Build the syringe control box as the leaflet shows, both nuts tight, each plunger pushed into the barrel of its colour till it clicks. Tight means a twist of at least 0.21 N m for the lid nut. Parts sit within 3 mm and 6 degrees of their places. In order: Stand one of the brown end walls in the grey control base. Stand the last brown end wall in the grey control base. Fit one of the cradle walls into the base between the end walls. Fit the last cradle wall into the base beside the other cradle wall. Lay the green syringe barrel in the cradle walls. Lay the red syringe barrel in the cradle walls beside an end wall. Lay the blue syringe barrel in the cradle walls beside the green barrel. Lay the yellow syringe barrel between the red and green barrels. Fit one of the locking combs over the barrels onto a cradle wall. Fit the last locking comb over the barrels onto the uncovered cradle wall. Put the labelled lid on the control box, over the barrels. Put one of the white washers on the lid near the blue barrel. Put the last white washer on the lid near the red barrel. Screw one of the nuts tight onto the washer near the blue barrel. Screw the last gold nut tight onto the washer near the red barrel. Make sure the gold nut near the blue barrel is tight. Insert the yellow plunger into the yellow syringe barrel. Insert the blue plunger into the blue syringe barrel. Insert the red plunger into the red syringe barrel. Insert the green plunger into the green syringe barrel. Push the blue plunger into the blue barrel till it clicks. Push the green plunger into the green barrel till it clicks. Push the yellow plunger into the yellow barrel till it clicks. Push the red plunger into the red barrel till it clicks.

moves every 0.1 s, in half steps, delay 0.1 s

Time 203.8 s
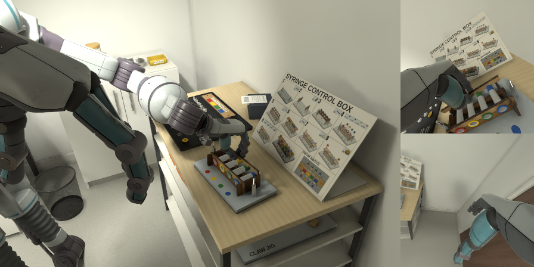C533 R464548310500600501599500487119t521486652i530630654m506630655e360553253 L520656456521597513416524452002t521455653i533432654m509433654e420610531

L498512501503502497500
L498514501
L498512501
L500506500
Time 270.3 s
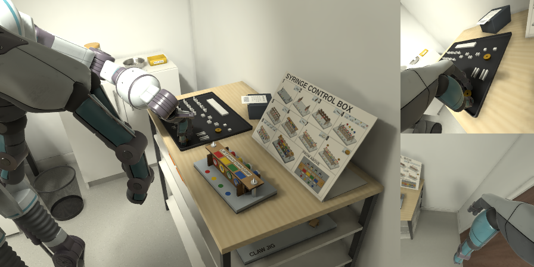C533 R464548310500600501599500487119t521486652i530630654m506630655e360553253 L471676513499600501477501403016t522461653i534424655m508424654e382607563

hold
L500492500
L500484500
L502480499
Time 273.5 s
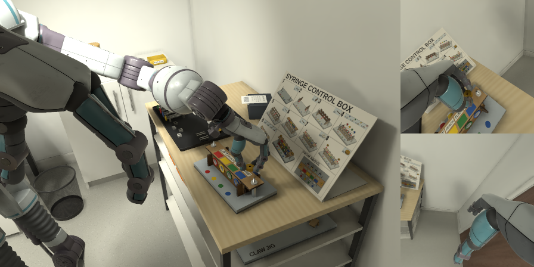C533 R464548310500600500599500487119t521486652i530630654m506630655e360553253 L527650432499600501401499488016t521461653i534425654m509424654e431604520

hold
Lt501484496
hold
hold
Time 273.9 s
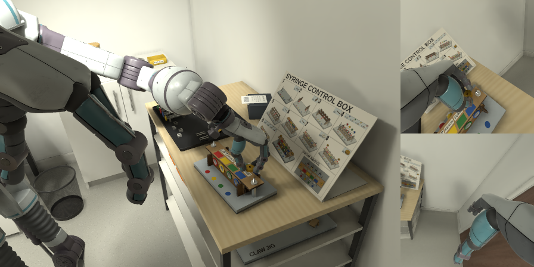C533 R464548310500600501599500487119t521486652i530630654m506630655e360553253 L527650432499600501401499488016t521461653i534425654m509424654e431604520

L504502494
L506506487
L508510480
L510510480
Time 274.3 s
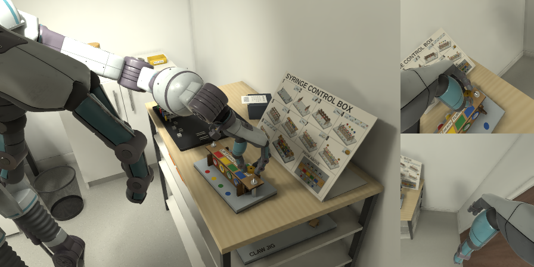C533 R464548310500600500599500487119t521486652i530630654m506630655e360553253 L528651430499600501401499488016t521461653i534425654m509424654e431605519

L509510482501500497500
L507510489
L504510494
L501506497500502500500
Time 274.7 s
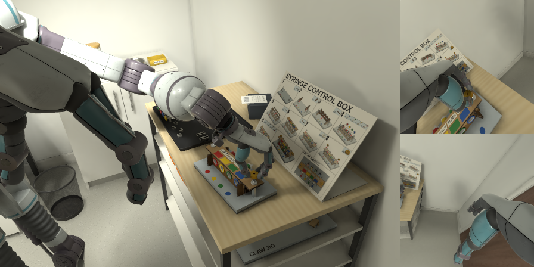C533 R464548310500600500599500487119t521486652i530630654m506630655e360553253 L530653427500600502401500488016t521461653i534425654m509424654e432606515

L500504500500512500500
L498504501500524500500
L501502502498530501500t502484495
L501502502498532501500
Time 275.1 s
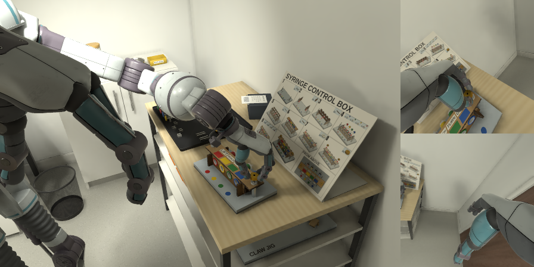C533 R464548310500600501599500487119t521486652i530630654m506630655e360553253 L530654427500600502400500500016t521461653i534425654m509424654e432605516

L501502502498532501500e499482528
L498502501500534500500
L501500502500532500500
L500504500498528501500
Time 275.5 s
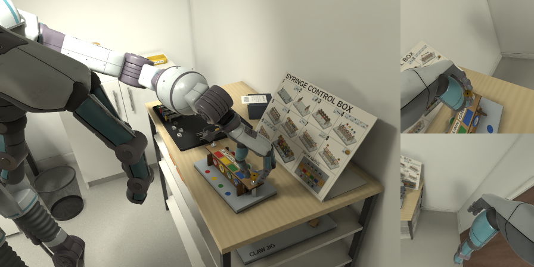C533 R464548310500600501599500487119t521486652i530630654m506630655e360553253 L530654427500600502403500523016t522461653i534424655m509424654e432602522

L501502502498516501500
L501500502498506501500
L500500500
hold
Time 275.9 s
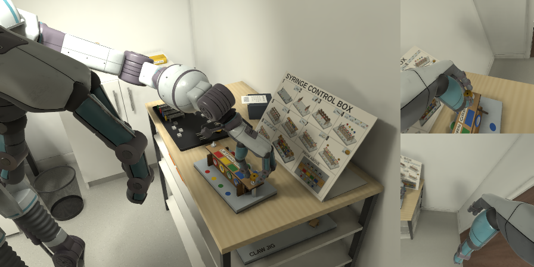C533 R464548310500600501599500487119t521486652i530630654m506630655e360553253 L530655427500600502406499533016t522461653i534424655m509424654e431601524

hold
hold
L500502500500506500500
L500506500500512500500
L501506502500514500500
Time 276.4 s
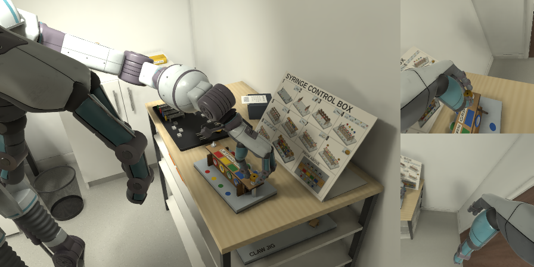C533 R464548310500600501599500487119t521486652i530630654m506630655e360553253 L530655427500600501407499536016t522461653i534424655m509424654e431601524

L501506502500514500500
L500504500500520500500
L500504500500528500500e506480511
L501504502501544502500e513464515
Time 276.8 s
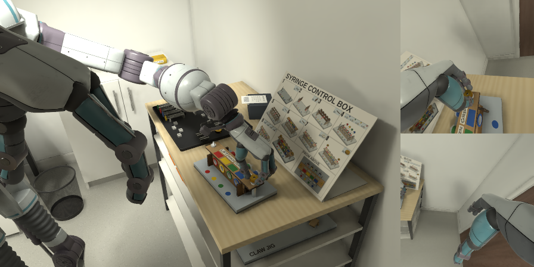C533 R464548310500600501599500487119t521486652i530630654m506630655e360553253 L530656427500600502412499548016t522461653i534424654m509425654e431600525

L501506502501560502500
L501504502499568503500
L501504502499568503500
L503504501499570503500t501483495i497510497m499508497
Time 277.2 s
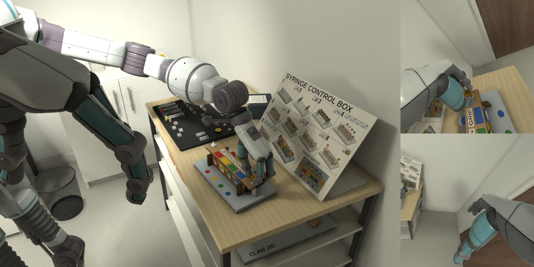C533 R464549310500600500599500487119t521486652i530630654m506630655e360553253 L530657427500600502440499580016t523461653i535424654m509425654e434593527

L503504503501572502500
L503504503501576502500
L505504503501580502500t499483495
L505506503501584504500
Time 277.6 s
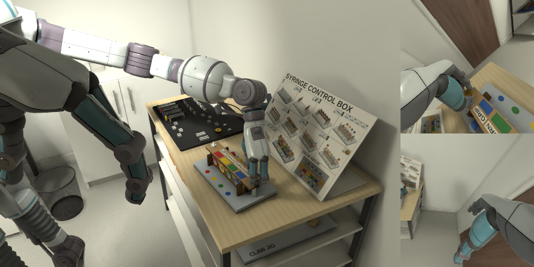C533 R463548310500600500599500486119t521486652i530630654m506630655e360553253 L530657427501600501489499599016t524461653i534424655m508425654e439592519

L507506502503592503500
L506506500503600501500e561454364
L506506500504602501500t497485496
L506506500505598503500
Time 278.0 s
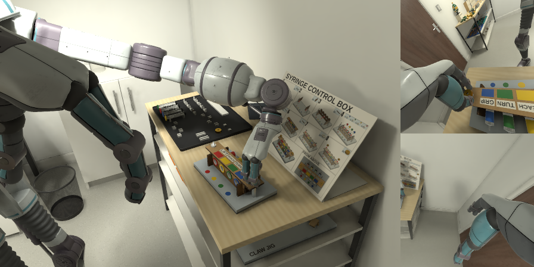C533 R463548310500600500599500487119t521486652i530630654m506630655e360553253 L530657427501600499554500584016t524460653i534423655m508425654e449586497

L506506498505578503500
L504506499506554500500t497487496m501507498
L504506501506538500500t496488496i498511497m501506498
L504506501504534501500
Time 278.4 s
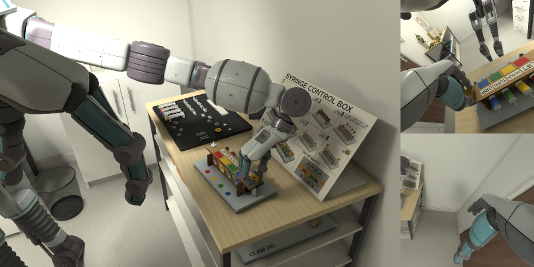C533 R463549310500600500599500487119t521486652i530630654m506630655e360553253 L531656427500600500588500547016t523459653i534422655m509425654e455577470

L503506501504530501500t497489497m500506498e496468386
L500504500506522498500t497490497i498511497e495482428
hold
Lt498490497m500506498
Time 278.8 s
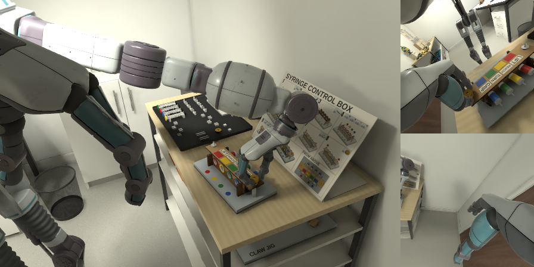C533 R463549310500600501599500487119t521486652i530630654m506630655e360554253 L531656427500600500595500530016t522460653i534422655m509424654e455572451

hold
Li498510497
Lt499491497
L503506501t499493498i498507498m500504499
